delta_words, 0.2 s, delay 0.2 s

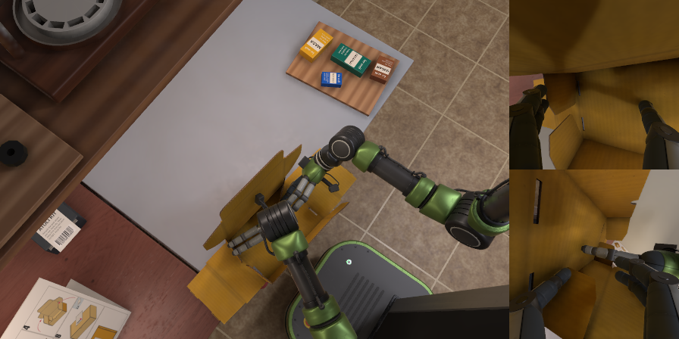R 92 1188 297, -63 34 -70, 6 -88 -48, 63, tips 0 -42 145, 12 38 146, -12 38 146. L 5 1192 208, -45 88 -13, 74 45 50, 126, tips 0 75 145, 12 -74 146, -12 -74 147. Base. Camera 1994, 0 95 31, 100 0 0

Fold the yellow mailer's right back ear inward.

R left 18 down 3 near 3 tipaway 3 cw 2 close 3t500504501i500500500m500500500 L right 2 down 11 near 1 tipnear 1 ccw 1 tipleft 1t500517491i500501501m500503501 B500500500
